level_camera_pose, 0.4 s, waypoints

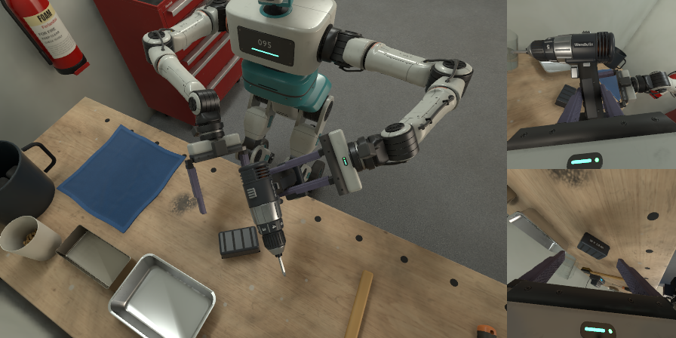R -115 697 345, 17 65 -74, 86 27 43, 128. L 17 582 331, -92 38 -9, -30 -54 78, 42. Camera 804, -6 84 53, 100 7 0
R471674336517565426586527543128 L504645333408538491470446578042

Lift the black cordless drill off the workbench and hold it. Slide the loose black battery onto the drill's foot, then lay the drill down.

R474680332512564424599500516128 L504645333408537490470447579032
